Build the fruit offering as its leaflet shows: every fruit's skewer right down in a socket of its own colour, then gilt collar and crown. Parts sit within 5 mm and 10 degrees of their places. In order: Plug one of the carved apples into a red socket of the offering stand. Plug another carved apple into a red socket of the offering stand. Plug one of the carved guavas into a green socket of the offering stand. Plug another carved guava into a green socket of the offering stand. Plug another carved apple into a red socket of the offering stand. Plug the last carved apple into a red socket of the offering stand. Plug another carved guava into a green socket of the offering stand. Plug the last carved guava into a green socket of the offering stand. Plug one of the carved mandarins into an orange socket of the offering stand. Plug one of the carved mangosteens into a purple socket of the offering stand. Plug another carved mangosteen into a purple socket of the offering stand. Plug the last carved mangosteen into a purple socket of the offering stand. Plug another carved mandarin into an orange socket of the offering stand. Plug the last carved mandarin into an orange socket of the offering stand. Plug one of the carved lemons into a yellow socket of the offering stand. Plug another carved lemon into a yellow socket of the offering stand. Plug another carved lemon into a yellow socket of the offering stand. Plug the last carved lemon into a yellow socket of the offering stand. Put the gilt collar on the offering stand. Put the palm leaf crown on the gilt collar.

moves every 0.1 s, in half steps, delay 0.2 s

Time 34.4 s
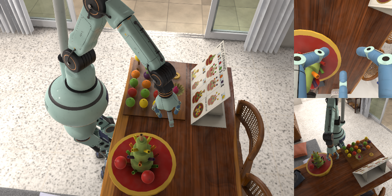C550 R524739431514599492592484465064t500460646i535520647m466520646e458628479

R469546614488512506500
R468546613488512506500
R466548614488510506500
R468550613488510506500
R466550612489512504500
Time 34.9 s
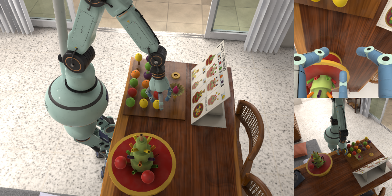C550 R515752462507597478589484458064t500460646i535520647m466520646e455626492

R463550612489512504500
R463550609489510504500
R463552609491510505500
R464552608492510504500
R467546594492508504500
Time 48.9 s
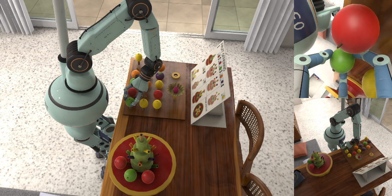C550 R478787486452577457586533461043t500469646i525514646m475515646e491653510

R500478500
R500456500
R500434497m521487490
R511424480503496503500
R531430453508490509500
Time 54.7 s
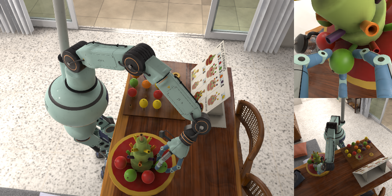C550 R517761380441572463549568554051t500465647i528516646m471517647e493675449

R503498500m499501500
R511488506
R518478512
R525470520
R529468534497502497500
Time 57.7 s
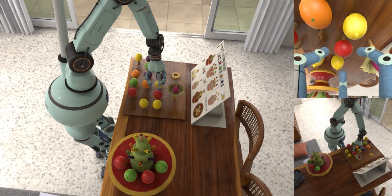C550 R515775506507592462594481473064t500460647i535520646m465520647e474639515

hold
R500504500
R502516494
R503530487
R504540483
R504544483
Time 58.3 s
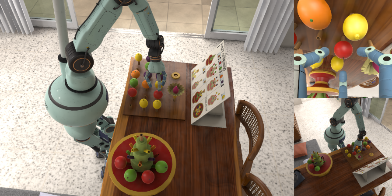C550 R515777505507592462594481473064t500460647i535520646m465520647e477641516

R503538484
R502528488
R499514494
hold
R500500500
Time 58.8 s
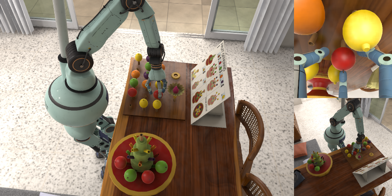C550 R515787501507592462594482473064t500460647i535520646m465520647e483647516

hold
hold
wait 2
R503500500
hold
R500500500
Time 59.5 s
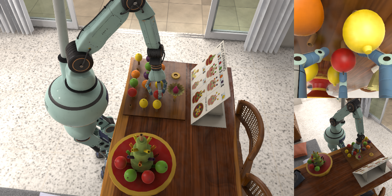C550 R516787501507592462594481473064t500460647i535520646m465520647e483647516

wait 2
Rt500511500i490494500m510494500
Rt500504499i495497499m506497499
Rt500503500i497498500m503498500
Rt500505500i496498500m504497500
Rt500504501i497498501
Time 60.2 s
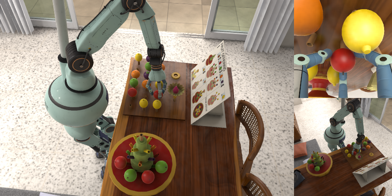C550 R516787501507592462594481473052t500465646i529517646m471517646e483647516

Rt500505500m504498500
Rt500504499i495497499m506497498
Rt500511496i486492494m514492494
Rt500517493i478487489m522487489
Rt500517493
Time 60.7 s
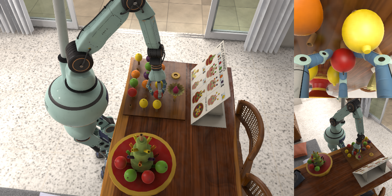C550 R516787501507592462594481473047t500469647i528516647m473516647e483647516

R500492500
R500478500i479489491
R500456500
R498432499
R499418482501492506500
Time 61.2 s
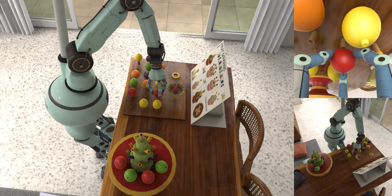C550 R516782501507592462594481473045t500470646i527515646m474515646e480643515

R499414453500480516500
R500422423501470524500
R504436406503462531500
R509450394504458534500
R515462386505458535500
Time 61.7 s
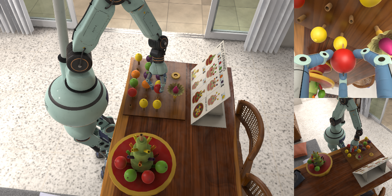C550 R516761487501594465600497493045t500470646i527515646m474515646e466631503

R519474381505458532500
R520482377506460531500
R521488376506462528500
R521492376507464526500
R521496378508464525500
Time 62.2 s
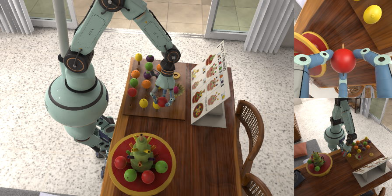C550 R521754455486594469592524531045t500470646i527515646m474515646e470633489

R520498377508464525500
R520498374508464525500
R517498375510464526500
R511498378511464524500
R508498385512466523500
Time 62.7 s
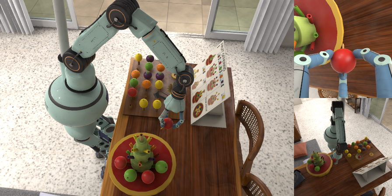C550 R526753421474592472569538562045t500470646i527516646m474515646e480644472

R503498404510472519500
R500500430506482512500
R496504461501490506500
R494506485
R495506496
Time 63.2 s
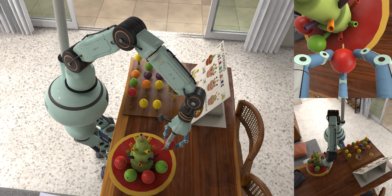C550 R527753399467591474548540578045t500470646i527516646m474515646e485654460

hold
hold
hold
R491506498500500497500
R484514495501500496500i478490491
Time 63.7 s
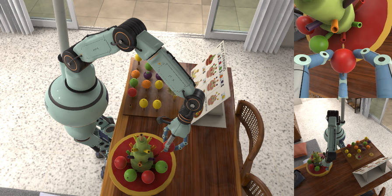C550 R526753399467590473548541578045t500470646i527516646m474515646e485654460

R481518495
R481520495
R481520495
R484518495
R485514496
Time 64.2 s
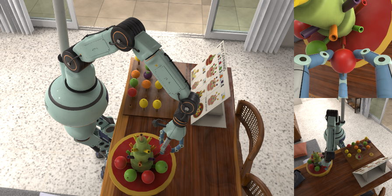C550 R521758397469591473549539578045t500470646i526516646m474515646e483653458

R490510497
R494508498
R496506499
hold
hold
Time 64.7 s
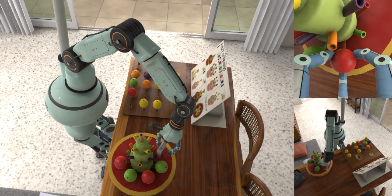C550 R519761397469591473549539578045t500470646i526516646m473515646e483653457

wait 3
R497502500
hold
hold
Rt500511496i484491494m517491494
Rt500504499i494497499m506497499
Rt500499500i501500500m499500500
Rt500497500i503501500m498501500
Rt500495500i504502500m497502500
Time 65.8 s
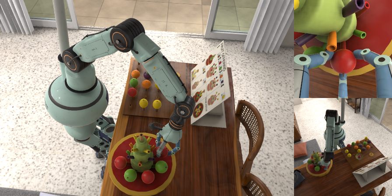C550 R519761397469591473549539578046t500470646i526517646m472516647e483653458

Rt500491500i507504500m494504500
Rt500493501i506503501
hold
R502498501i502500500m499501500
R506484505
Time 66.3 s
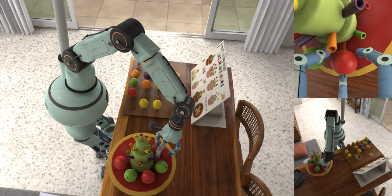C550 R518761397469591474549539578062t500461646i533520647m466520647e483653457

R512468510
R515448525498502499500
R519438544497510497500
R511450576491526495500
R501470601486542491500
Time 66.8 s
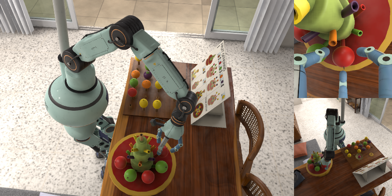C550 R521753401469591473550540577064t500460647i534520646m465520647e481648462

R490492611483552492500
R481506609482556491500
R473518607480556489500
R467522607480556489500
R462526611480556489500
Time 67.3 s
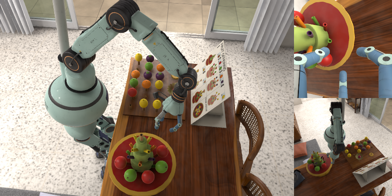C550 R519748427466590473580543543064t500460647i534520646m465520647e477640477

R459530614479556491500
R455534616479556491500
R454534617479554491500
R453534619481552492500
R454536620482552491500
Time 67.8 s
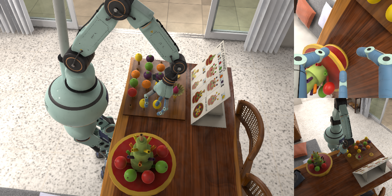C550 R507756458461588474592538489064t500460647i534520646m465520647e474636490

R457536620480550489500
R459536621479548491500
R460534619481546492500
R464534615482544493500
R470532594487534494500
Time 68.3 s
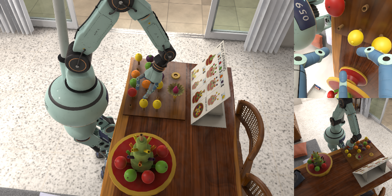C550 R495765490457587474579522442064t500460647i534520646m465520647e475637504

R476526571493524497500
R484518539497512497500
R493514512500504500500
hold
hold
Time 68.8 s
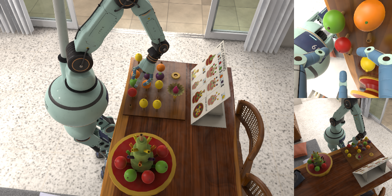C550 R488771509455586475564512424064t500460647i534520646m465520647e477641512

hold
hold
R493514497
R486528491
R479540488
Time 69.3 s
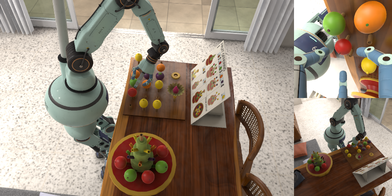C550 R487773509454586476564513424064t500460647i534520646m465520647e478641512

R476544488
R476542488
R479538488
R485530490
R489520494
